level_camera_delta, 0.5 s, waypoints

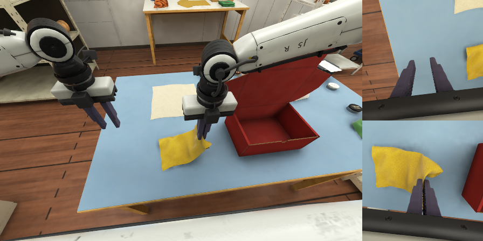R 70 384 241, 0 100 0, 99 0 13, 3. L -242 360 270, 0 100 0, 99 0 14, 35. Base. Head -6 52. Camera 487, 0 78 62, 100 0 0

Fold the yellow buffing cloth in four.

R459440495500500500499 L500500500500500500500 B500500500
